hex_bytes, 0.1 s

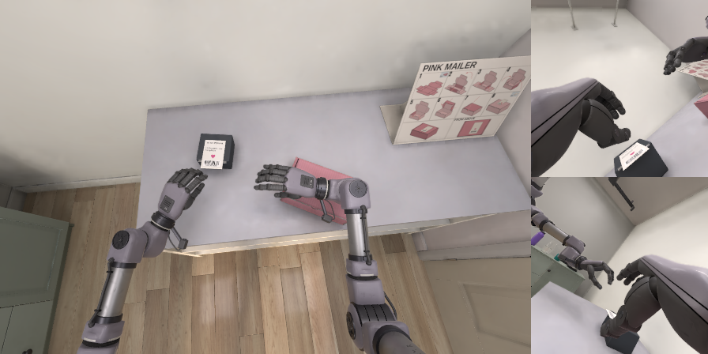R 10 662 216, -80 59 12, -58 -81 8, 84, tips 15 -3 124, 25 96 126, 5 96 125, -15 97 121, -38 95 107. L -195 662 242, 45 50 74, -26 87 -43, 26, tips 15 -26 125, 22 -67 125, 5 -67 125, -13 -67 122, -32 -68 110. Base. Camera 1605, 0 93 36, 100 0 0

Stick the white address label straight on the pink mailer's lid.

80080080080080080022C7FF8127FF8008008008007F28007FE7F48048097C78117E68318508148027FBB9A800800800800800800800800800800800800800800800800800800
